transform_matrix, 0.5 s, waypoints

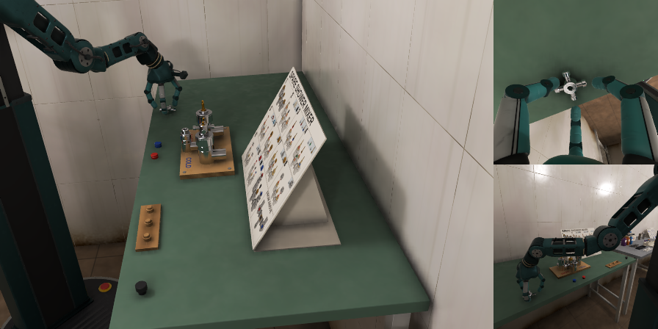R -4 539 882, -1 0 -100, -23 -97 1, 60, tips 0 -38 153, 33 19 153, -33 19 153. Base. Camera 1234 -488 1544, -56 66 -50, 78 63 -5
matrix: 0.974 -0.227 -0.006 -0.004 -0.227 -0.974 -0.004 0.539 -0.005 0.005 -1.000 0.882; gripper: 0.060; thumb: 0.000 -0.038 0.153; index: 0.033 0.019 0.153; middle: -0.033 0.019 0.153
base: 0.000 0.000 0.000

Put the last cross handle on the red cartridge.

matrix: 0.974 -0.227 -0.007 -0.004 -0.227 -0.974 -0.002 0.539 -0.006 0.004 -1.000 0.867; gripper: 0.061; index: 0.033 0.020 0.153; middle: -0.033 0.020 0.153
